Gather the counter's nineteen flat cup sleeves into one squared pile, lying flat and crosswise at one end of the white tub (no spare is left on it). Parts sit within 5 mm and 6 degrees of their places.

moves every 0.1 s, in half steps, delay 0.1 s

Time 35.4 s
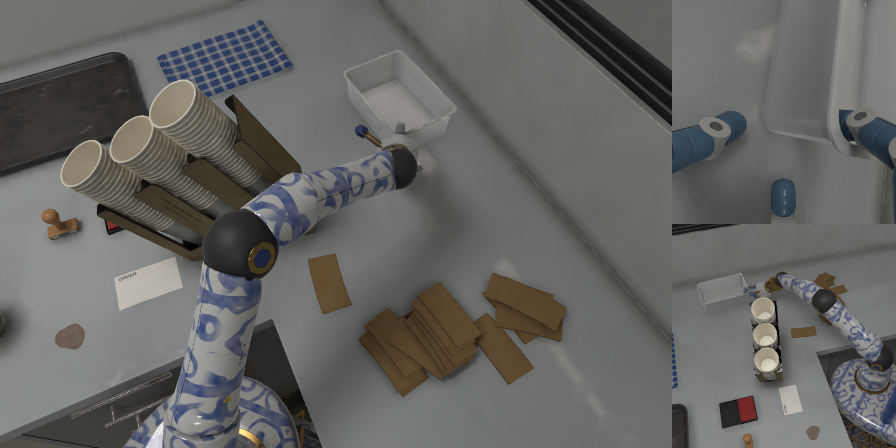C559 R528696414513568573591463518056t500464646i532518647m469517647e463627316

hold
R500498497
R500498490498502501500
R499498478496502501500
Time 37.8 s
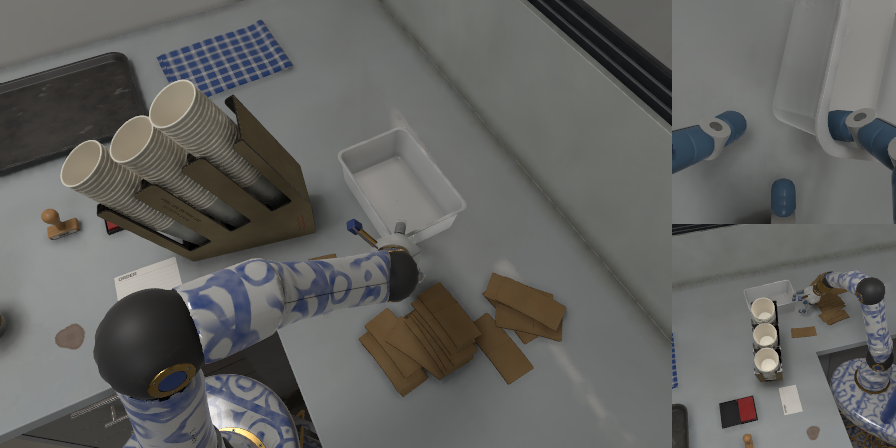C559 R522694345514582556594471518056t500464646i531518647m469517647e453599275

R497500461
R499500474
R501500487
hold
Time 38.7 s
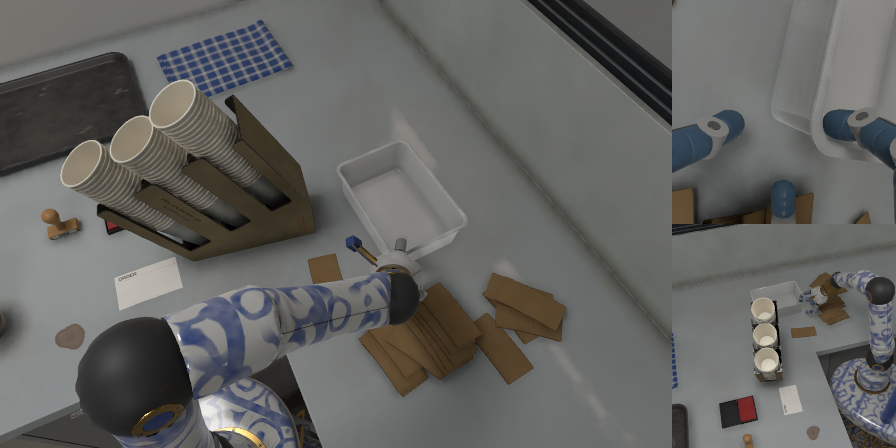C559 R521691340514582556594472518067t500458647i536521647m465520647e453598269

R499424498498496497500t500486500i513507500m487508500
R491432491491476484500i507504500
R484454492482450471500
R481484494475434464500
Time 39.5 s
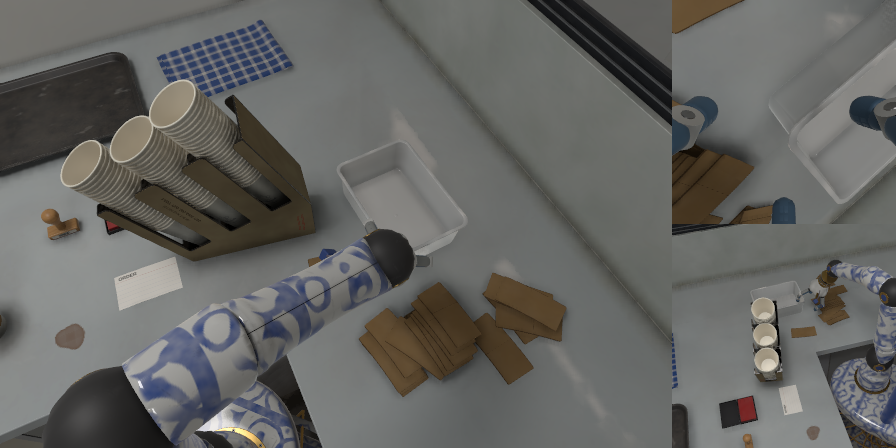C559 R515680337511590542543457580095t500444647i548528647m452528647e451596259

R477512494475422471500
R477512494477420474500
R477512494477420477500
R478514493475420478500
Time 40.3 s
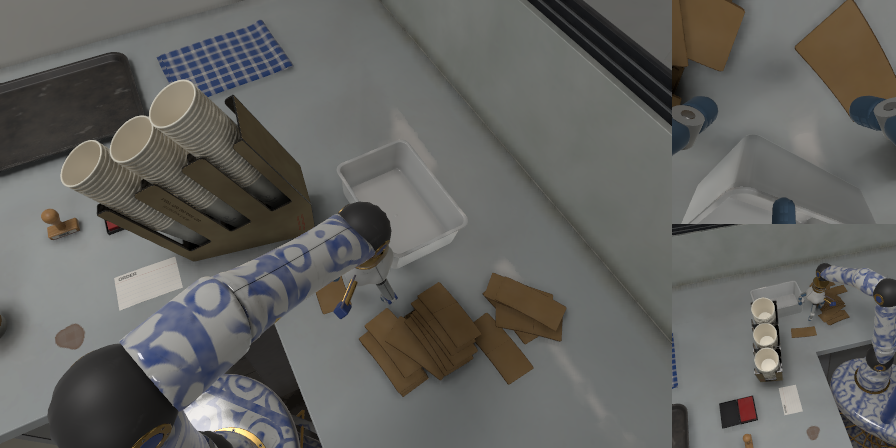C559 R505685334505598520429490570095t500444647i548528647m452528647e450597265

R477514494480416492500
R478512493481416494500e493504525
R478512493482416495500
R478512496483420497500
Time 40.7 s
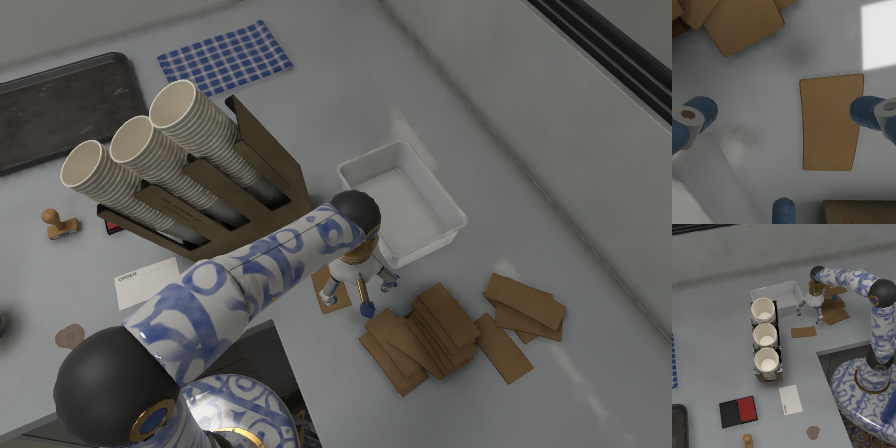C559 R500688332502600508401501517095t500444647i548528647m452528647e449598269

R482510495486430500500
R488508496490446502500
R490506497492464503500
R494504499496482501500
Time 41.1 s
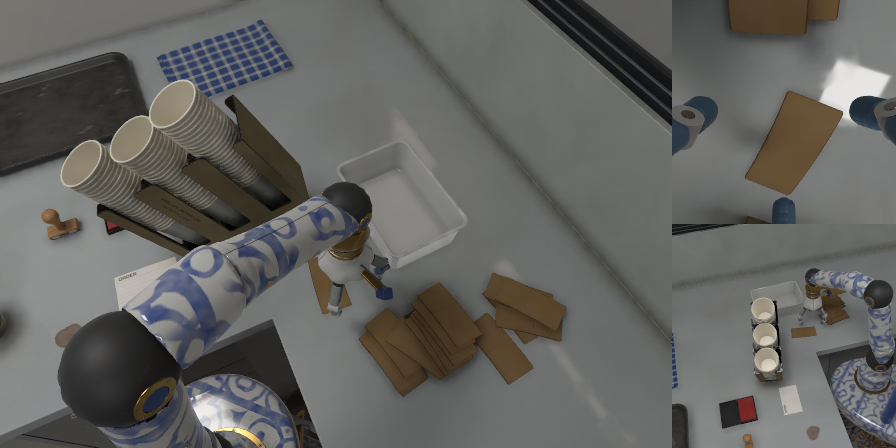C559 R497690331500600501403500476095t500444647i548528647m452528647e449598272

hold
hold
hold
R484512509
R466526521
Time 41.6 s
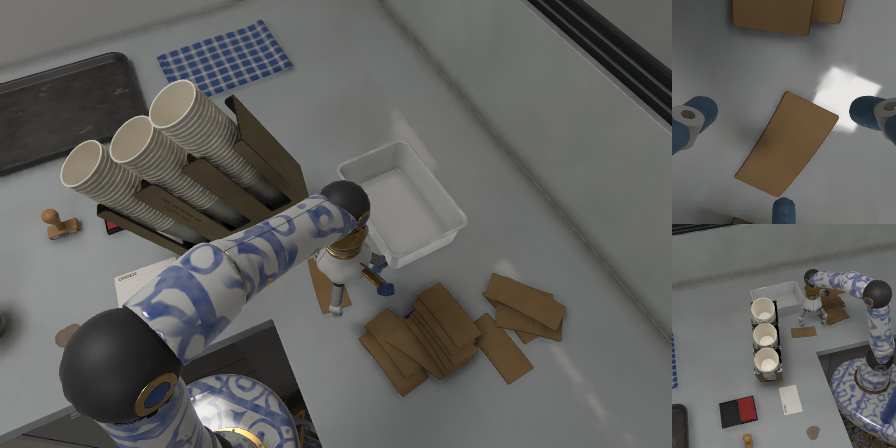C559 R496691331500600500403500474095t500444647i548528647m452528647e448598273

R451538532
R448542534
R461540525
R480534514
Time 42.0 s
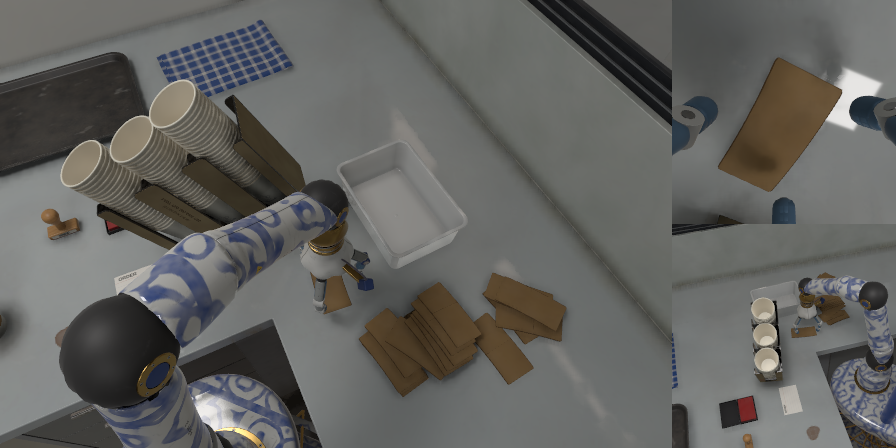C559 R487699338500600499403500474095t500444647i548528647m452528647e446599278

R493526505
R500520500
hold
hold
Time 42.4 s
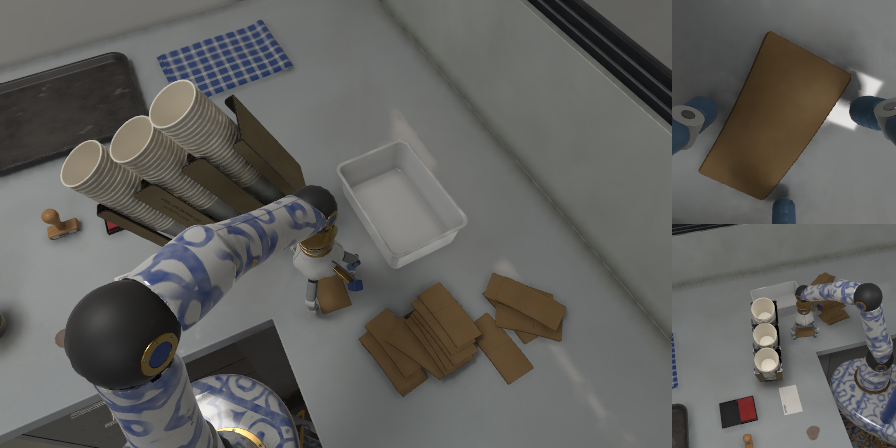C559 R485704339500600500403500474095t500444647i548528647m452528647e446600280

hold
R500500500
hold
R500502500
R500504500
R500504500
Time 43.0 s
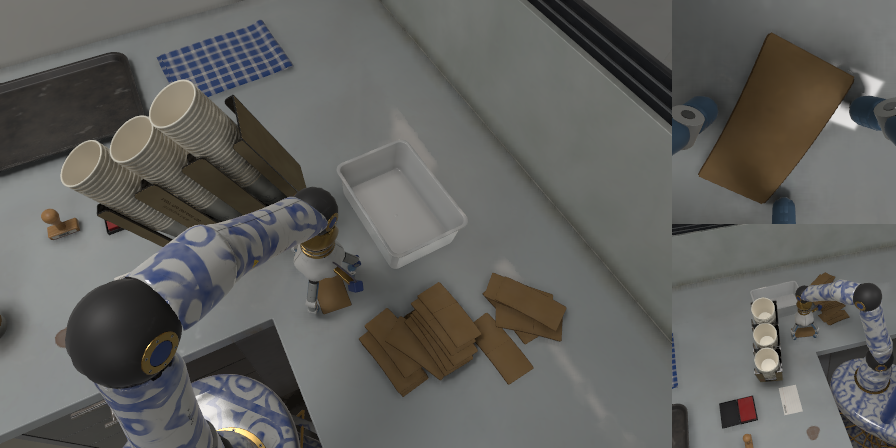C559 R485704339500600500403500474095t500444647i548528647m452528647e446600281

hold
hold
R500500500500498500500t500506500i496498500m505497500
Rt500512500i491495500m509495500
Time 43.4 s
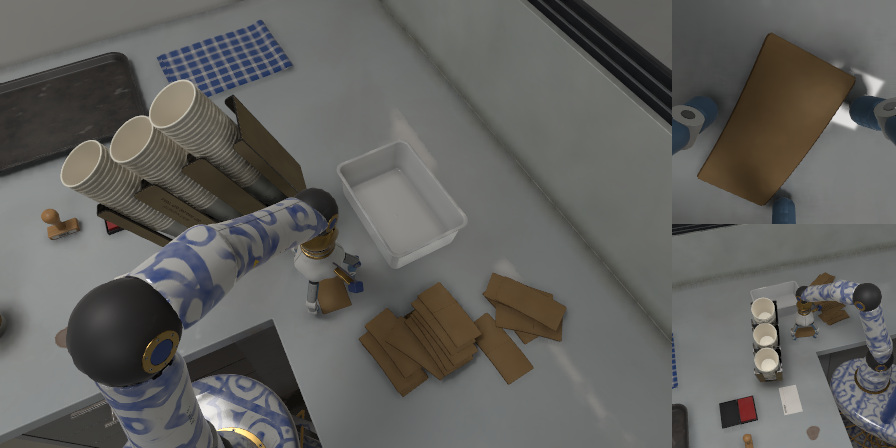C559 R485705339500600500404500474093t500446647i547527647m452527647e446600281

Rt500512500i490494500m510494500
Rt500511500i490494500m510494500
Rt500510500i490494500m511494500
Rt500505500i500500499m505497500
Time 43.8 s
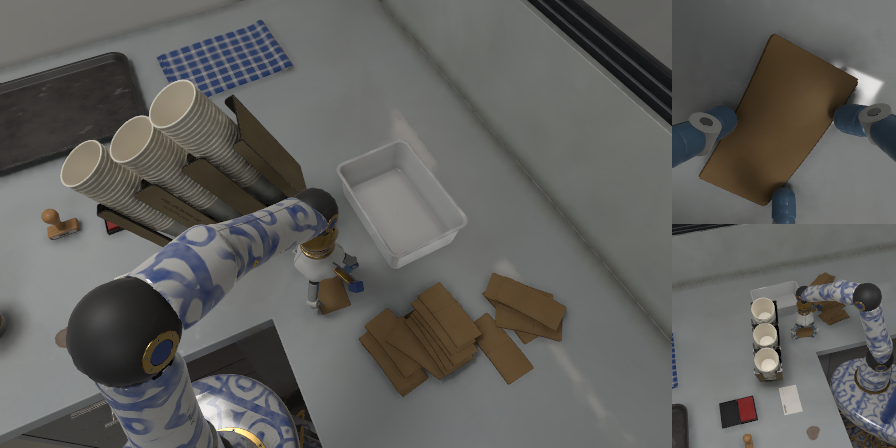C559 R485704339500600500404500473067t500460647i536521647m463522647e446600280

R500502500t500505500m498501500
Rt500505499i494496499m505496499
Rt500509498i487492498m511492497
Rt500512497i483489496m515489496
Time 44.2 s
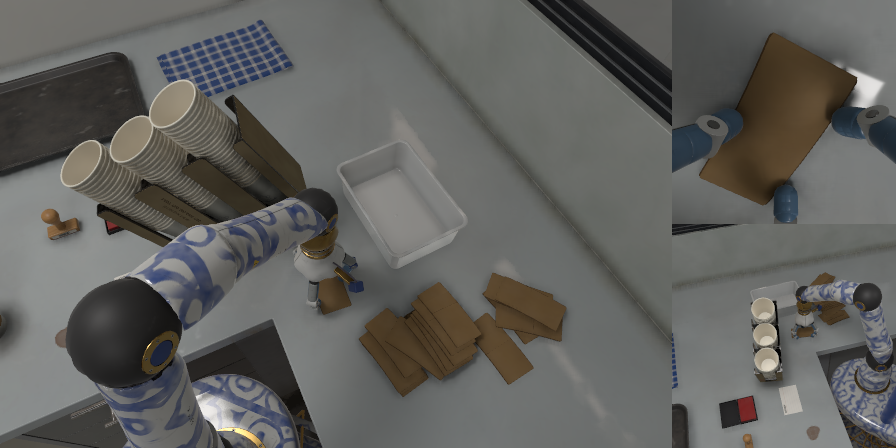C559 R485704339500600500404500473064t500461647i533522647m466522647e446600280

hold
Rm511490496
hold
Ri493490497
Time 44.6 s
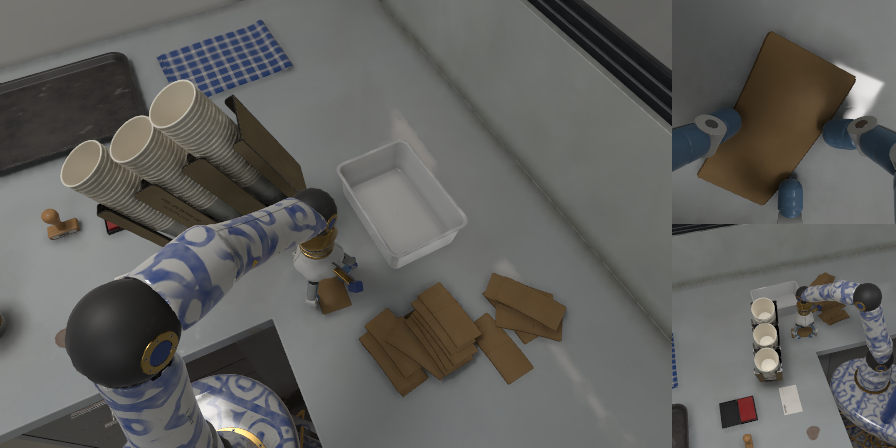C559 R485704339500600500404500473056t500460647i526522645m474522645e446600280

hold
R502490499
R502470499
R500446500
R500428500
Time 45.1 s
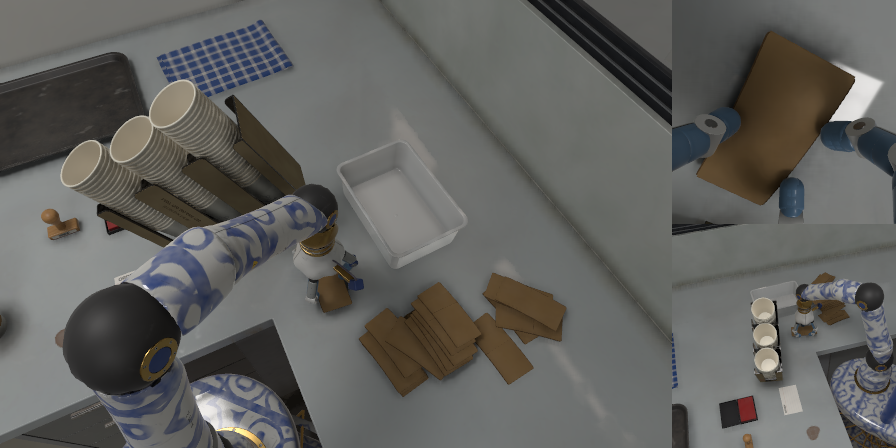C559 R485699339500600500404500473055t500460647i525521645m474521645e447599277

R504420502500504500500
R509416506500510500500
R528422519500528500500
R551438535501554502500
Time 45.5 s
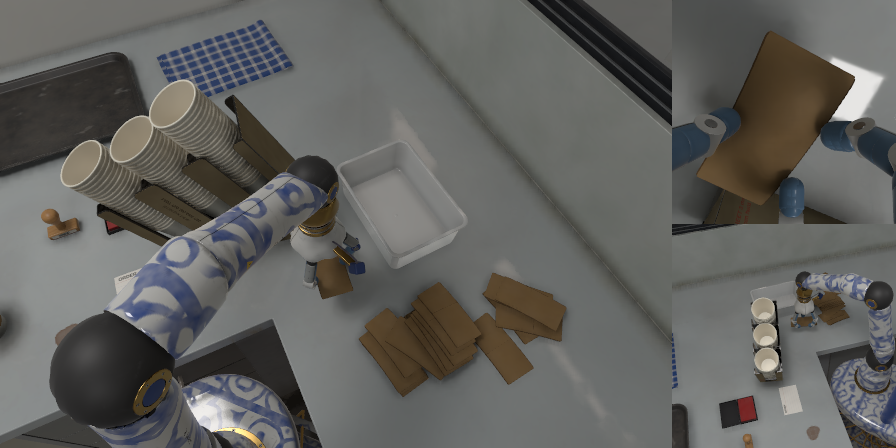C559 R488682340500600501402500482055t500460647i525521645m475521645e447598272

R572462550502574503500e503522581
R583484559502586503500e508534602
R587496561502590503500e520546605
R591502560503592505500e536554600
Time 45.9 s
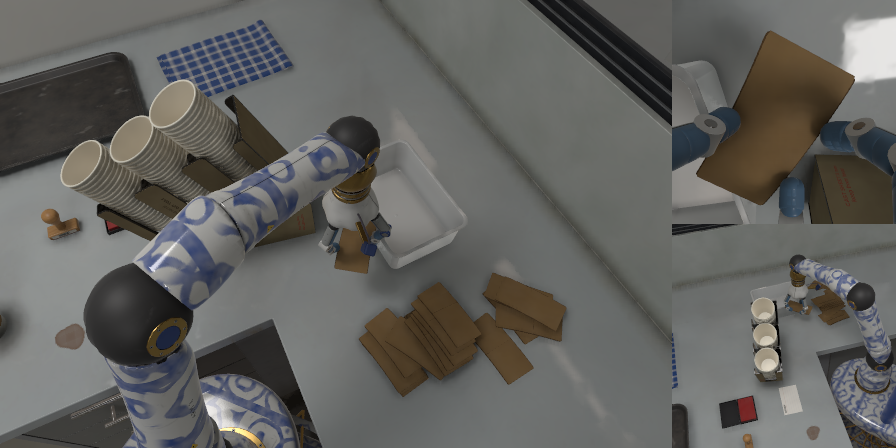C559 R504676351498600502408498539055t500459647i525521645m475521645e449605291

R587502558505588504500e545558588
R582502555504582502500e551560576
R568502545502568503500e549554559
R550504533502550503500
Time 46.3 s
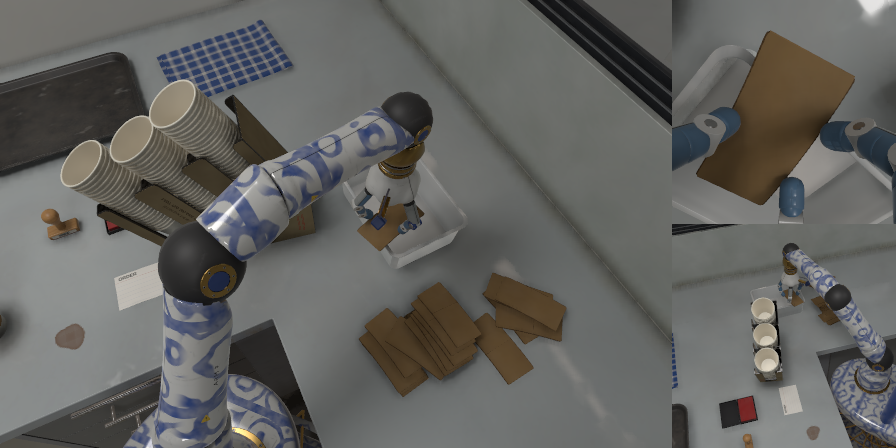C559 R520676362497600505444495583055t500459647i525521645m475521645e460617307

R529502521504532502500
R513502508
R504500502
hold
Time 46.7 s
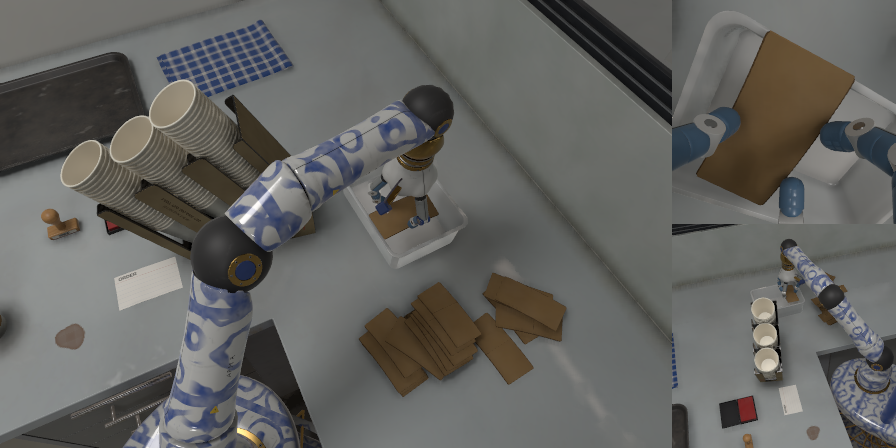C559 R524677365497600506456493590055t500459647i525521645m475521645e463620310

hold
hold
R492500513
R485500530
R474500553
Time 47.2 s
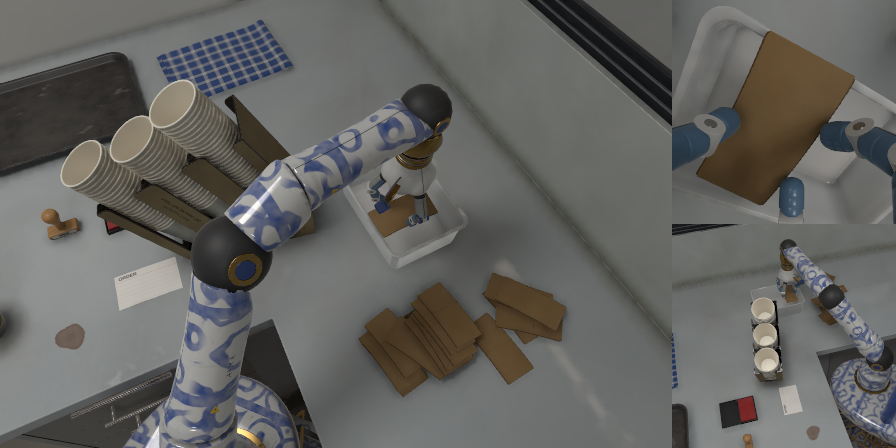C559 R522677368497600507456493589055t500459647i525521645m475521645e463621311

R468500566
R465500571502500499500
R465500569
R470500555
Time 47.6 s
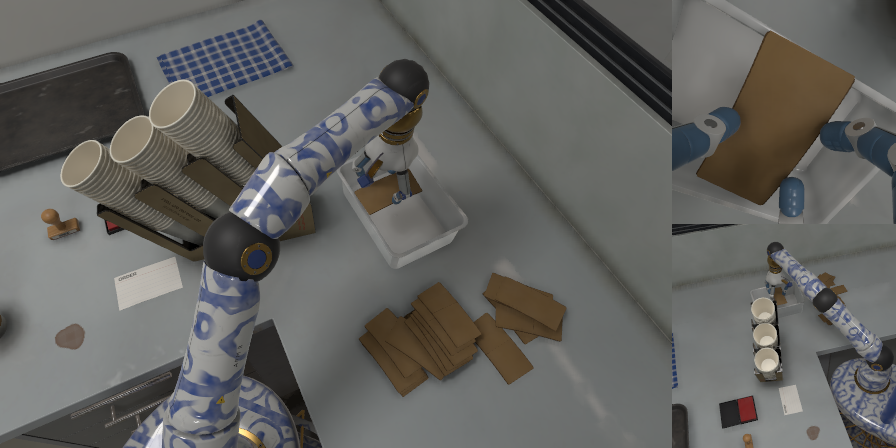C559 R515677382497600507456493589055t500459647i525521645m475521645e465628317

R482500537
R492500520
hold
hold
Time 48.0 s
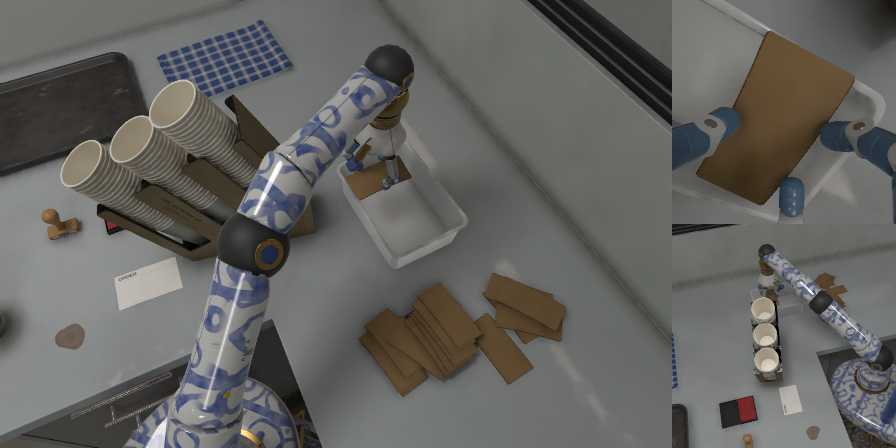C559 R513677387497600507456493589055t500459647i525521645m475521645e467632320

hold
R516510513509500506500
R531526527518498512500
R531560530517500510500
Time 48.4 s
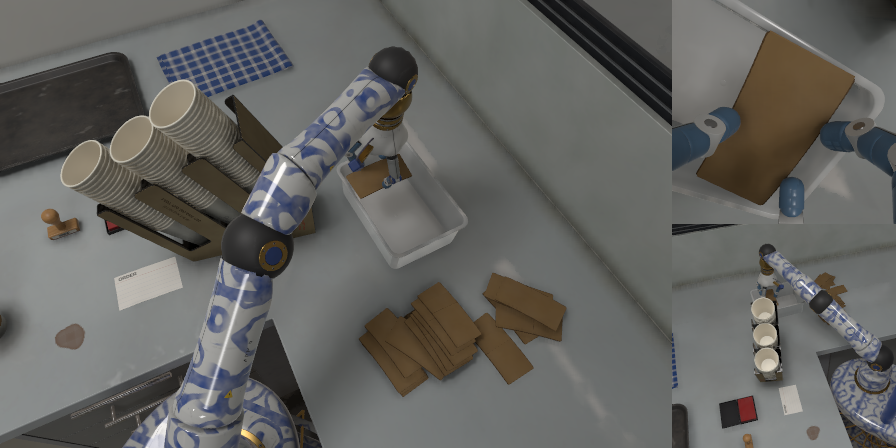C559 R515679390493599513456485589055t500459647i525521645m475521645e471634320

R512588528512500506500
R496592522
R496578515e483516517
R497554510
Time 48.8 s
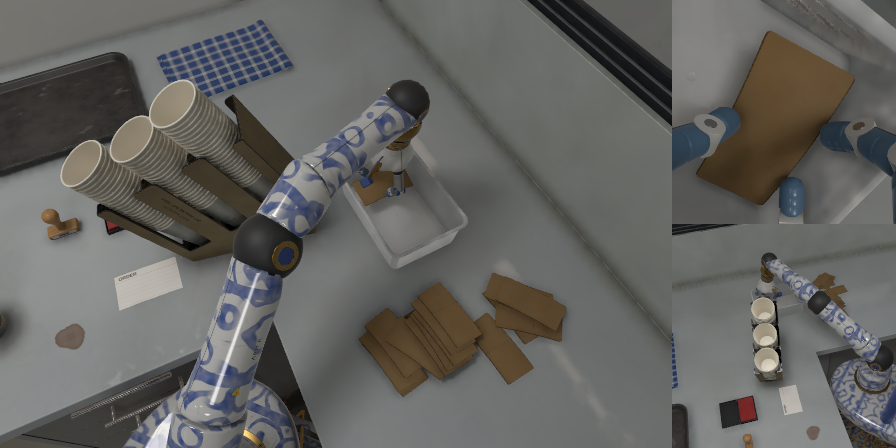C559 R516696395490598518456480588055t500459647i525521645m475521645e470638322

R497532507
R497514502
hold
hold
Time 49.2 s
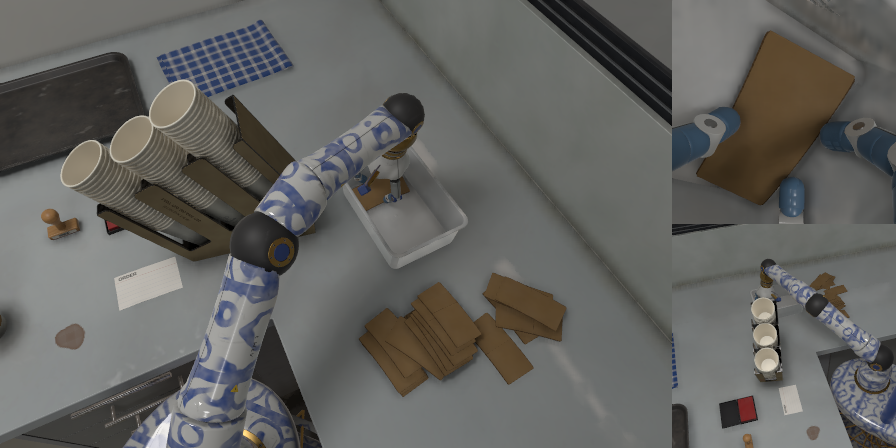C559 R516701396490598518456480588055t500459647i525521645m475521645e469639323

R502500499
Ri494493497m505493498
Rt500510497i499495499m501496499
Rt500502499i507500501m494500501
Rt500496500i513501502m488503502
Rt500495500i514501502m486501502
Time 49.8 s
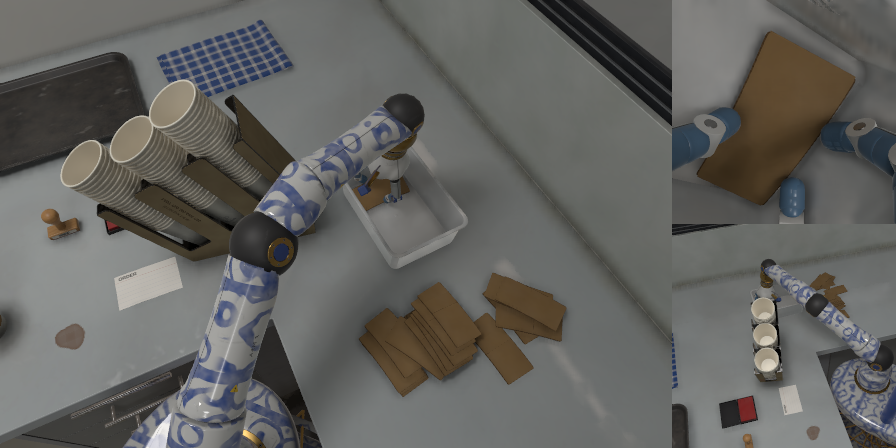C559 R516701396490598518456480588058t500460647i528522646m472522645e469639323

Ri510501501
Ri504501500
Rm499500500
hold
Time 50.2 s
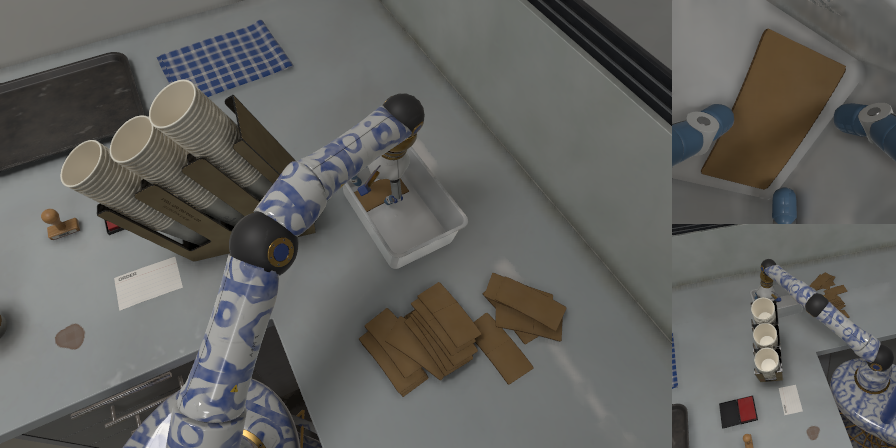C559 R516701396490598518456480588074t500455647i539523647m461523647e469639323

hold
R500480497
R503456493
R506426488503500498500
R509406479505504497500
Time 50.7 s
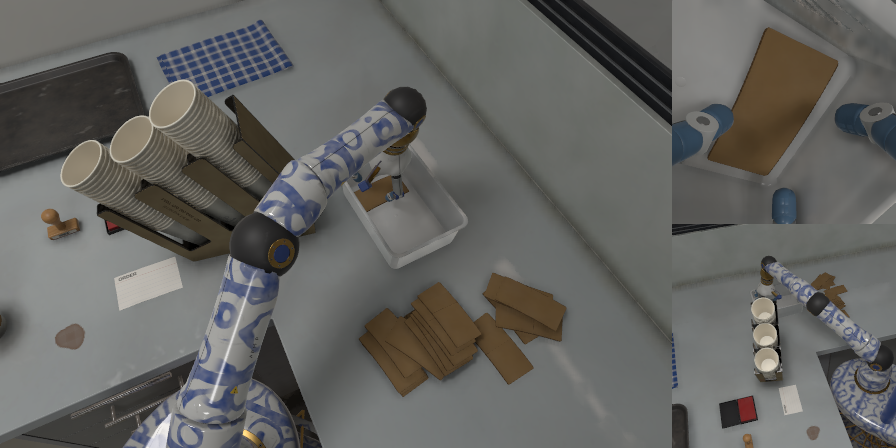C559 R517692395491598519456479588074t500455647i539523647m461523647e469636321

R515398455502518499500
R524406429497534502500
R529442402490556507500e475446461
R532476382485574510500e465448464
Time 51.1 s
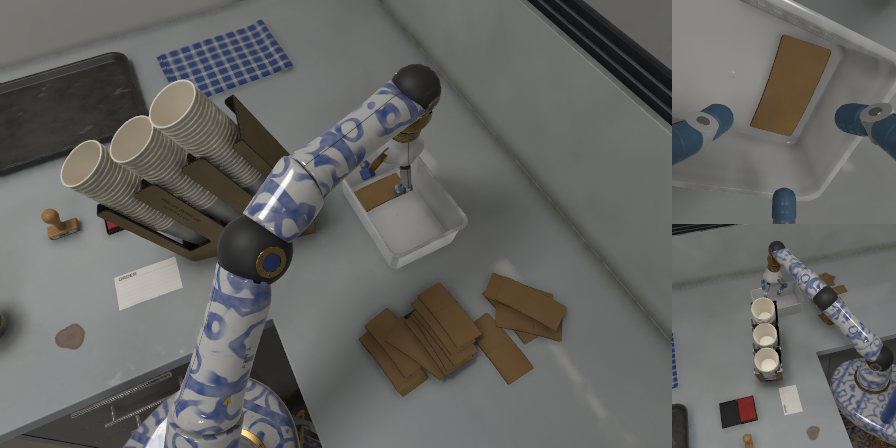C559 R521675381494598519478480596075t500455647i539523647m461523647e467625313

R532498375482582510500e463456465
R532504372481584508500e471464469
R532506372482584505500
R533504374483584504500
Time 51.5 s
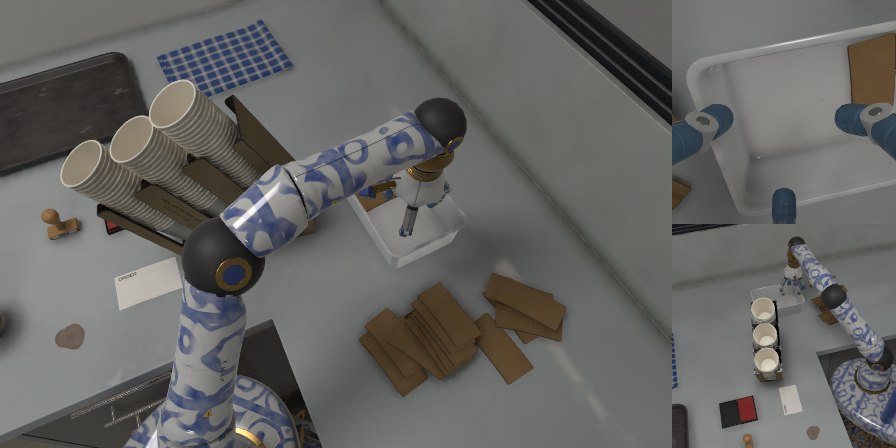C559 R528675355497599511537491592075t500455647i539523647m461523647e460616306

R533504374482584503500
R531510378483582500500e489490491
R524534402487566499500e489500505
R517558434492544499500e495508513
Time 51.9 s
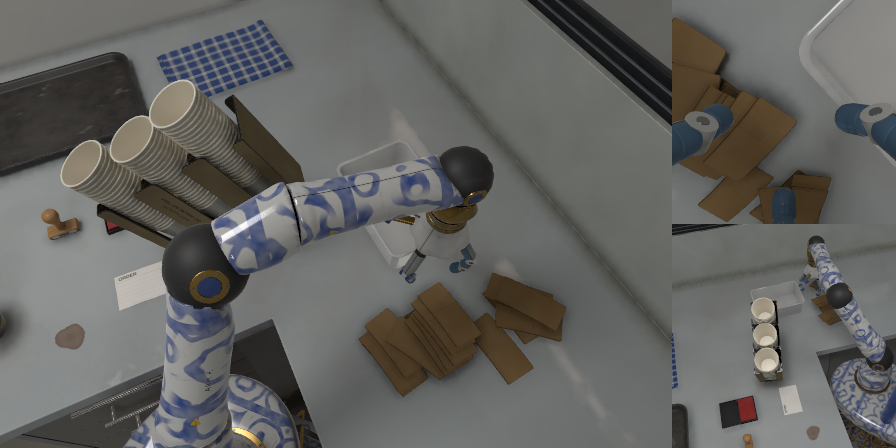C559 R534678331499600503580499560075t500455647i539523647m461523647e458613303

R509564467493522497500
R502550489494508499500
R499526498497502500500
R500510500
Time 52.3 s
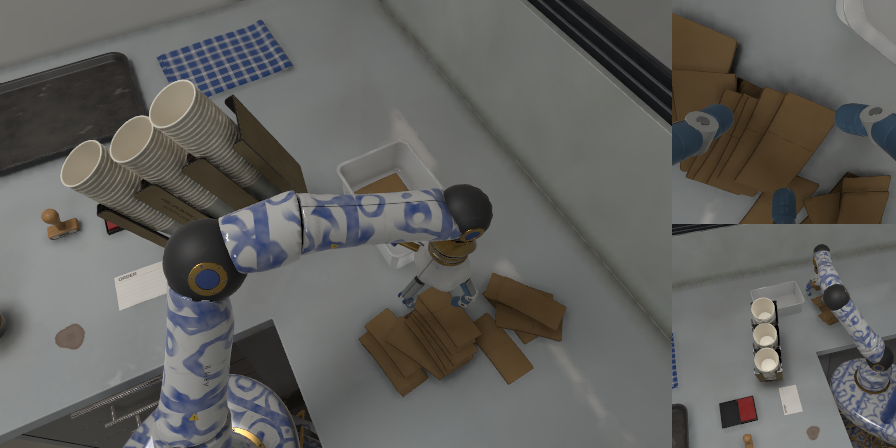C559 R536688327500600500586500551075t500455647i539523647m461523647e458615306

hold
R500500500
R504502499t500497500i502501500m498501500
R522514497498500504500t500495500i504502500m496502500
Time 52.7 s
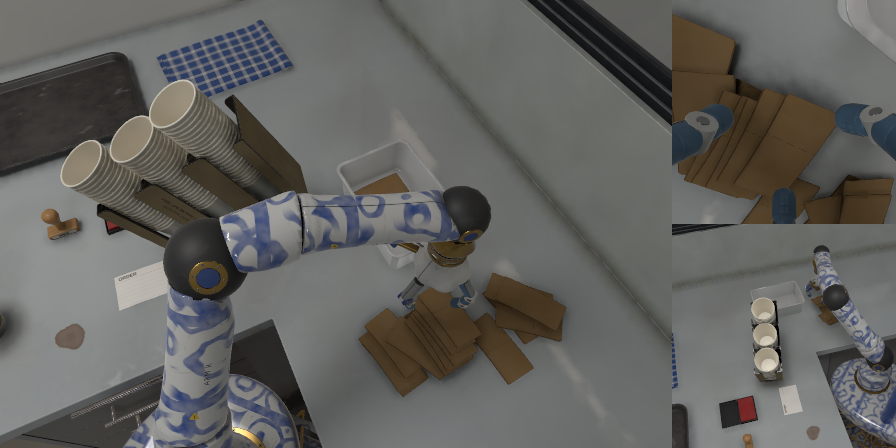C559 R536688326500600500586500551075t500454647i540523647m461523647e458615306

R543528492496498508500m496502500
R562542488494498512500
R564548487493498515500
R544548489
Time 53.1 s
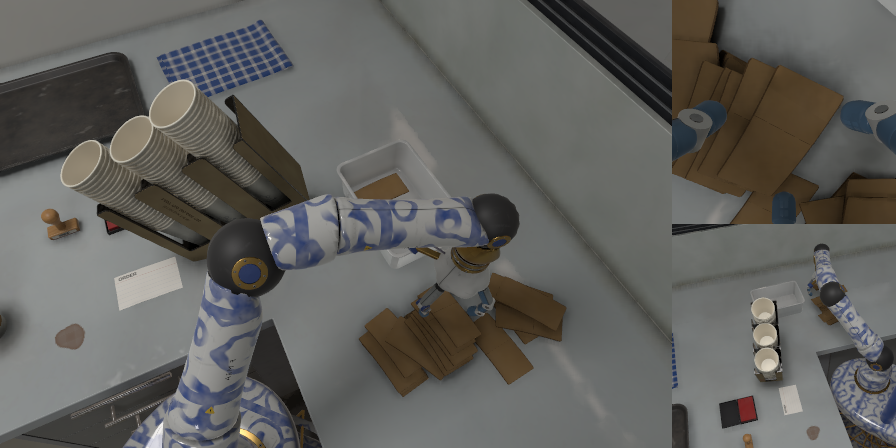C559 R546696324492600495585510552083t500450647i543525647m457525647e473624310

R517540493
R500520497500500500500
R500506500
hold
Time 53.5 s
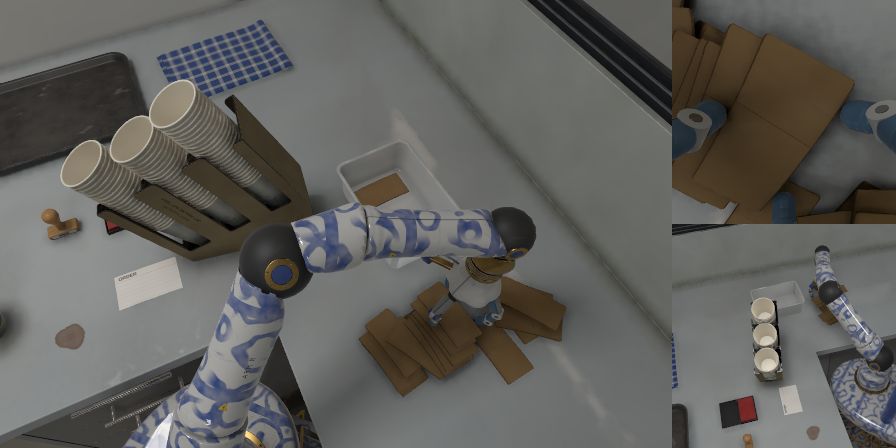C559 R549702323490599494585512552084t500450647i543525647m457525647e476627311

hold
hold
R500498500
hold
R500498500
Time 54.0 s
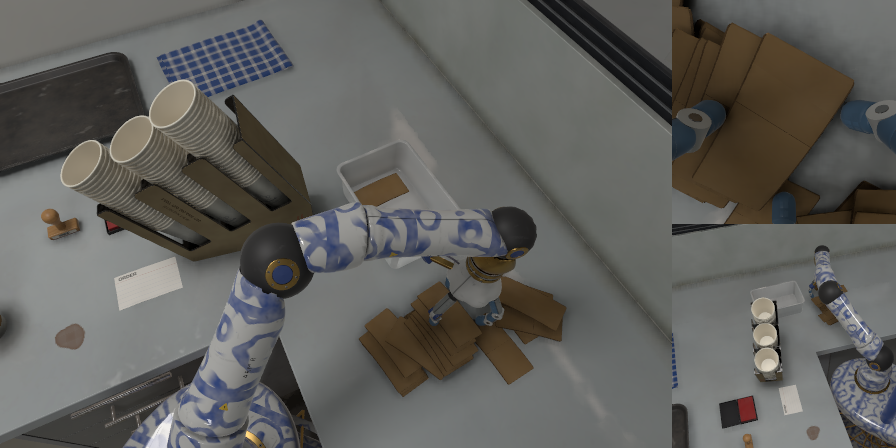C559 R549701323490599494585511552084t500450647i543525647m457525647e476627311

hold
hold
hold
Rt500506500i495497500m505497500
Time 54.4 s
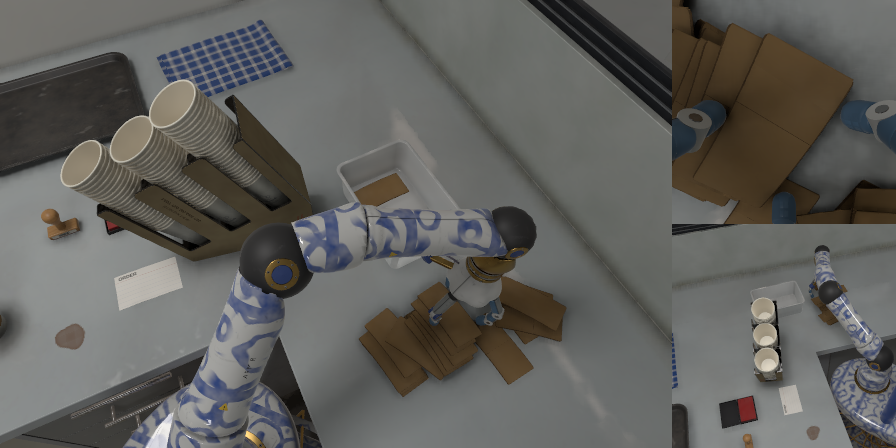C559 R549701323490599494585511552084t500450647i543525647m457525647e476627311

Rt500511500i490495500m510494500
Rt500512500i490494500m510494500
Rt500501499i499499499m501499499
Rt500503499i496497499m504497499
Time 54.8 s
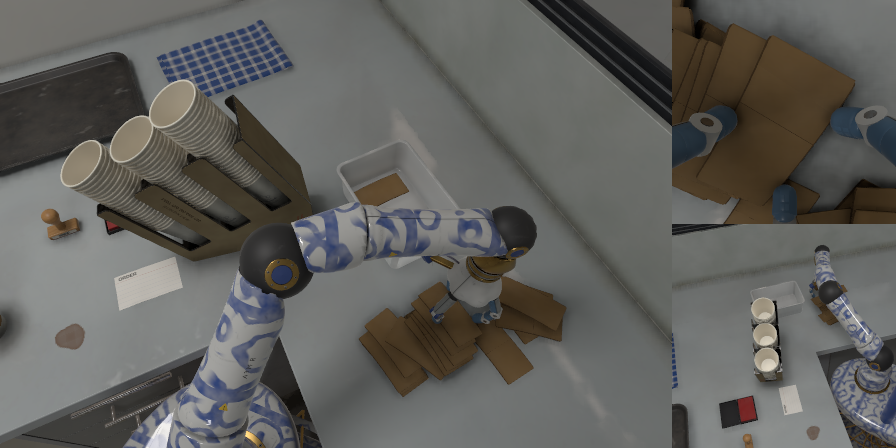C559 R549701323490599494585511552067t500458647i536521647m464521647e476627311

Rt500503499i494496498m506496498
Rt500505499i493495498m507496498
Rt500505499i494495498m507495498
Rt500506499i494495498m506495498
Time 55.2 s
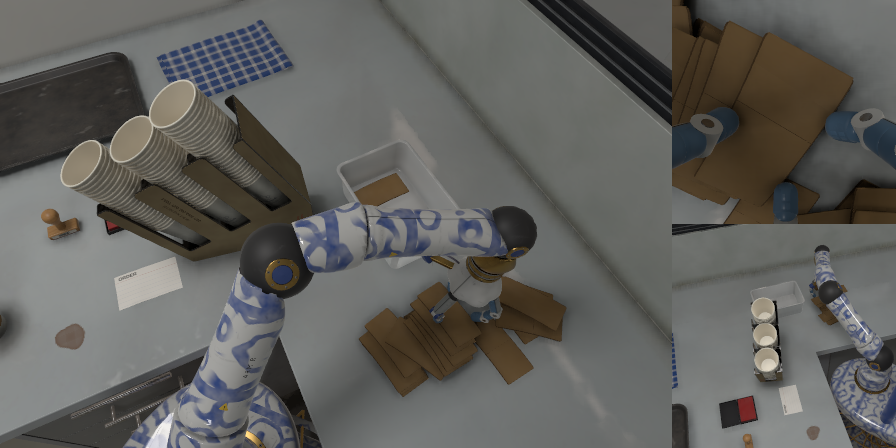C559 R549701323490599494585511552062t500459646i532520645m469520645e476627311

Rt500507499i494495499m506494499
Ri494494499
Rm505494499
hold
hold
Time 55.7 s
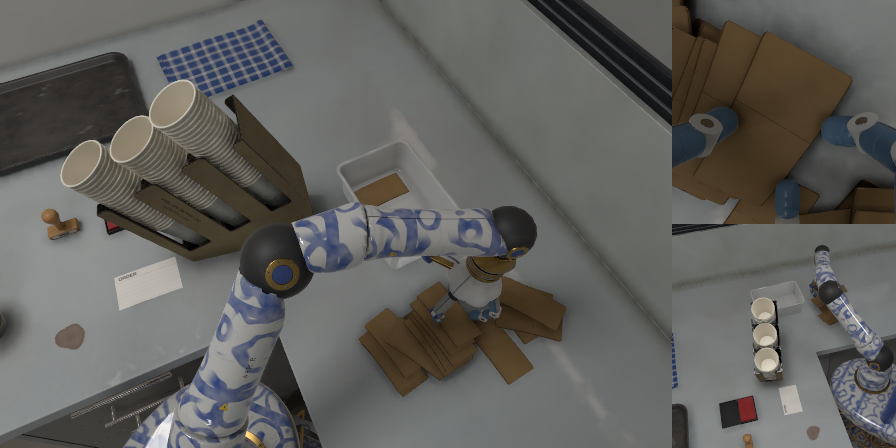C559 R549701323490599494585511552058t500458646i528519645m472520645e476627311

hold
R500498500
R501480502
R504460502e498496497
R506440501
R506430505
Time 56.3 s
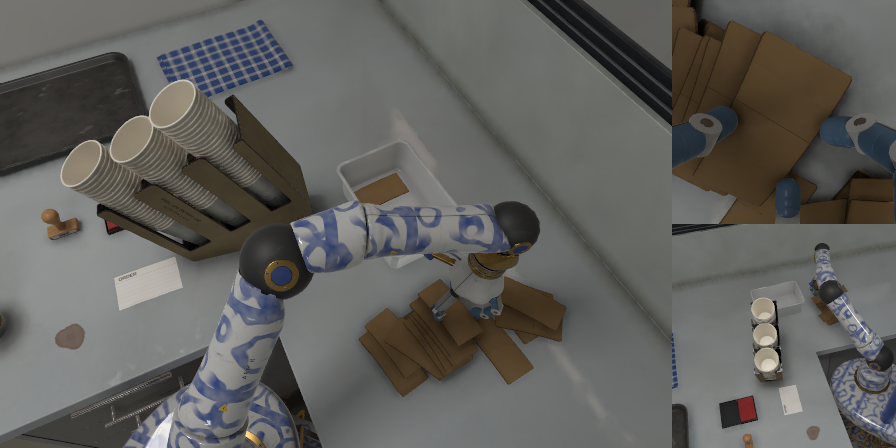C559 R549696324490599494585511552058t500458646i528519645m472520645e476626310

R500422514502492499500
R492422530503482500500
R471440560506462501500
R453462587510444500500
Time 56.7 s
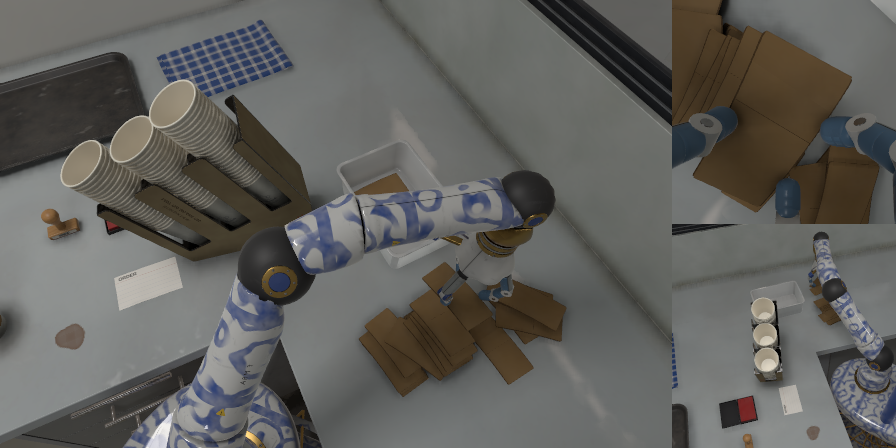C559 R548680328491599495580510560057t500458646i528519645m472520645e476623307

R437484605512430499500e463496514
R432494612512424499500e464500518
R428500614512422499500e469504519
R428500614513424498500e474508518
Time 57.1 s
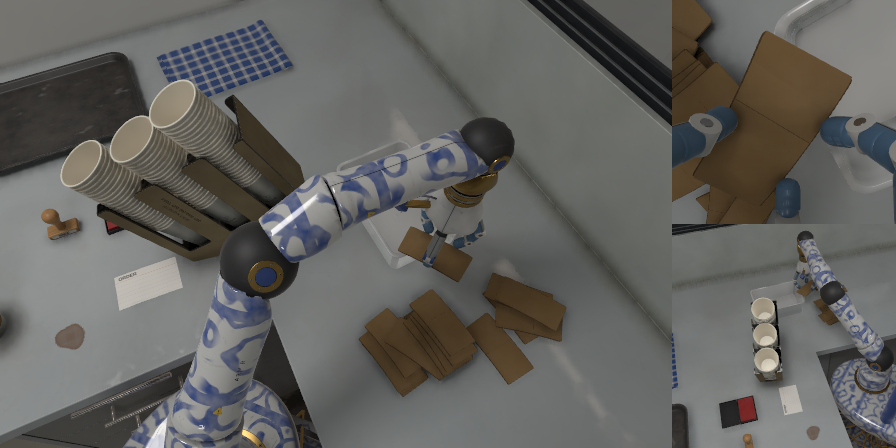C559 R535677350494600499540504592058t500458646i528519645m472520645e469623311

R430500615512424496500e479514522
R431498614512424496500e487522526
R436500604511430495500
R444500591509438496500
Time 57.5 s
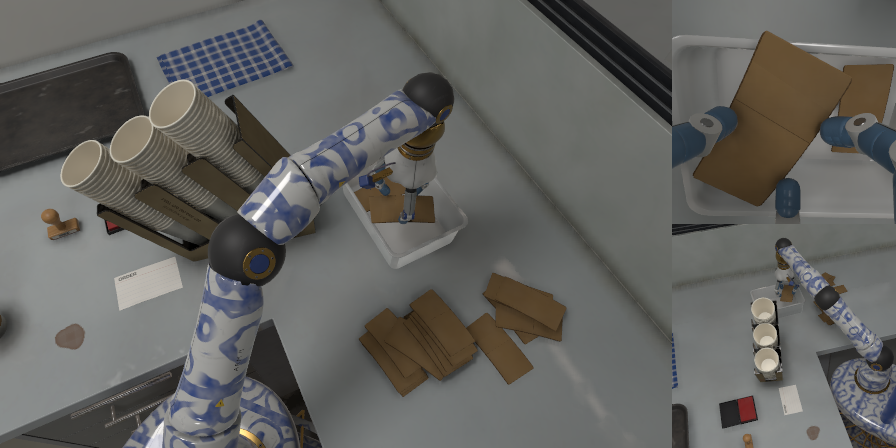C559 R521676374496600504486496599057t500458646i528519645m472520645e466627316

R456500570507452495500
R473502548505468497500
R486500525504484499500
hold
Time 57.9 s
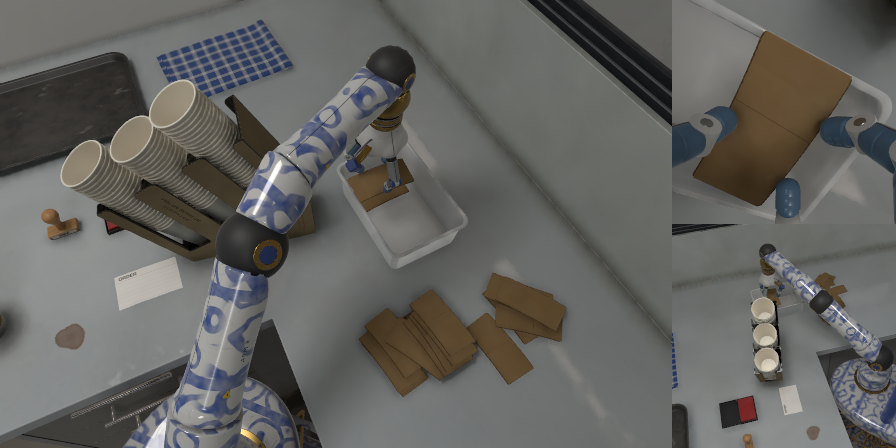C559 R512677387498600506456493590057t500458646i528519645m472520645e467632320

hold
hold
R516510513510500508500
R533526526518500512500
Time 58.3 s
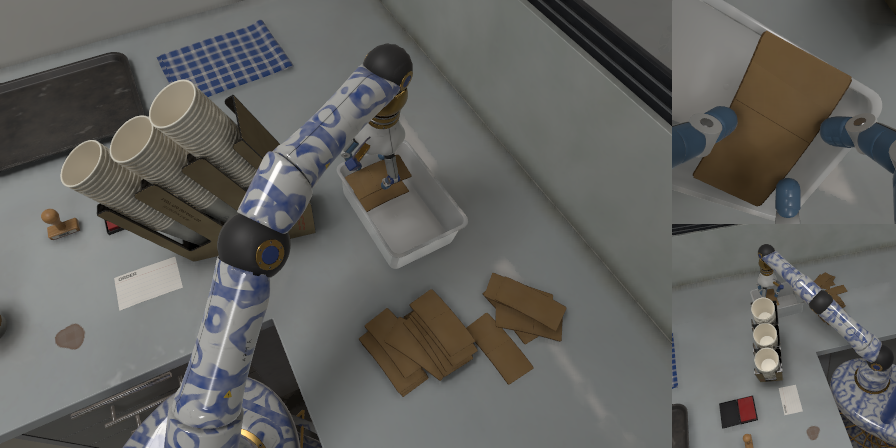C559 R512677388497600508456492589057t500458646i528519645m472520645e468633319

R531560530516500513500
R512586528510500508500
R499590523
R496576515503500500500
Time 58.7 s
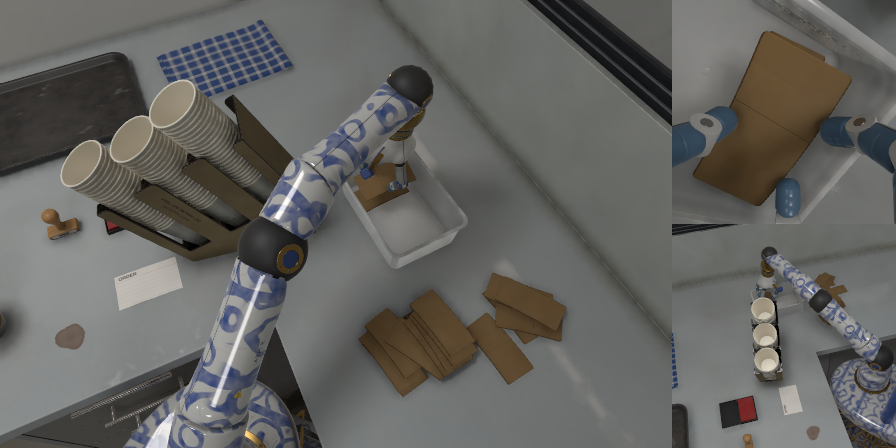C559 R517690394490598517456480588057t500458646i527519645m472519645e471637321

R496552508
R496532505
R497514502
hold
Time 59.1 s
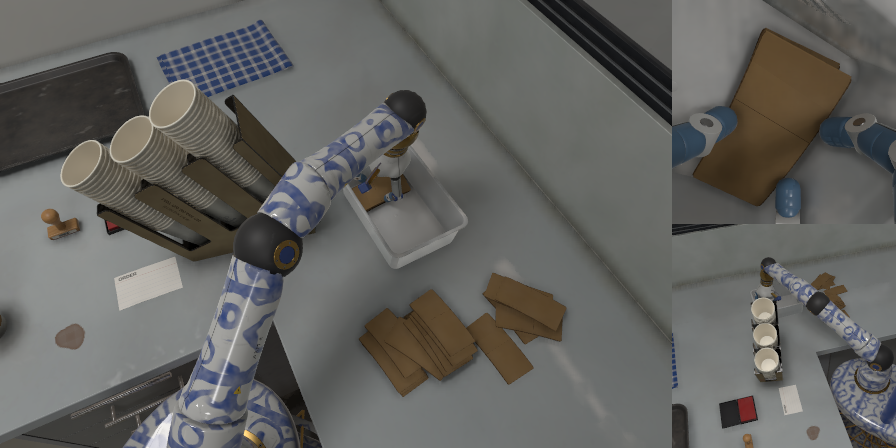C559 R516700396489598518457479588057t500457646i527519645m472519645e470638322

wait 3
R500500500i499496499m501496499
Rt500504499i504499500m496499500
Rt500499500i509502501m491502501
Rt500498500i511503501m489503501
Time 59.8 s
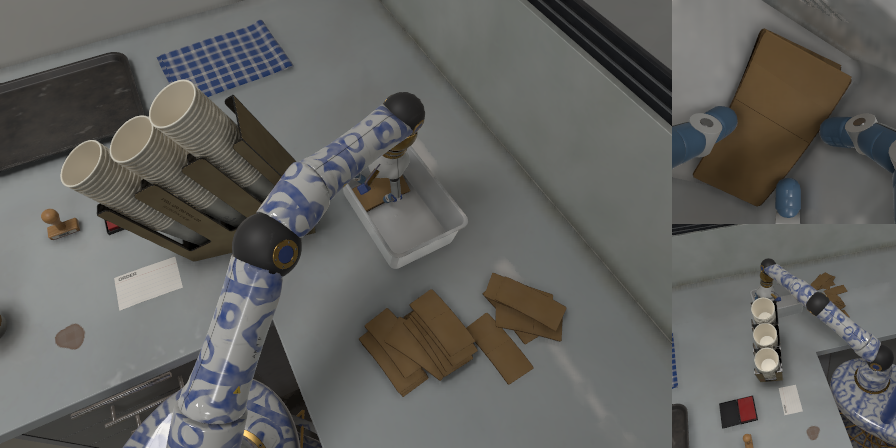C559 R516700396490598518457479588059t500458646i529520645m471520645e470638322

Rt500497500i510503501m491503501
Ri505502501m496502501
hold
hold
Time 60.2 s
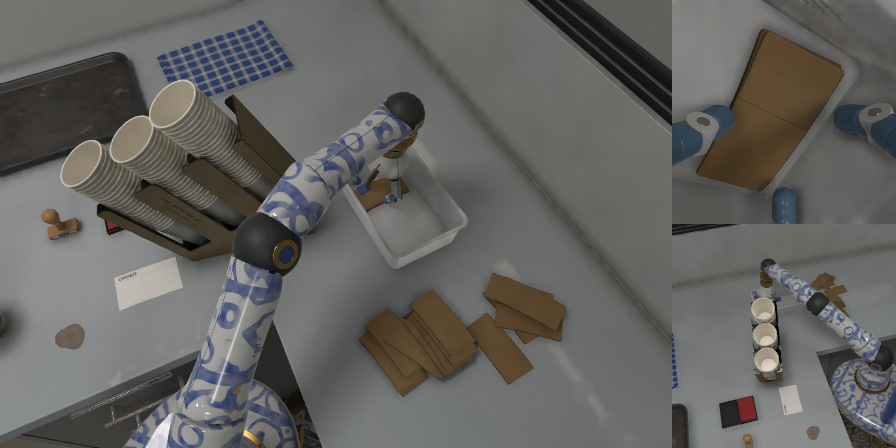C559 R516700396490598518457479588074t500455646i539523647m461523647e470638322

Ri499500500
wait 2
R502480499
R504456495502500499500
R508426487503500498500
R508406477505504497500e498468480
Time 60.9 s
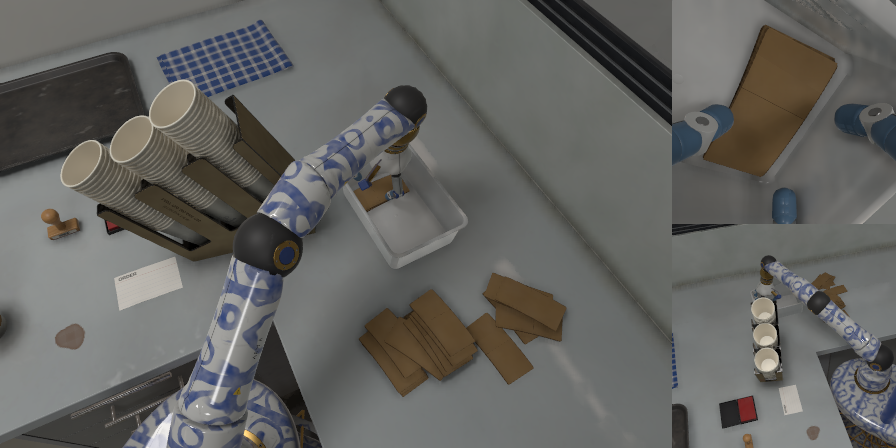C559 R517692395490598519456479587074t500455646i539523647m461523647e471636321

R514400454502518499500e488454469
R517410427497534502500e478440459
R524444398492554506500e468432454
R524478378487570509500e461438454
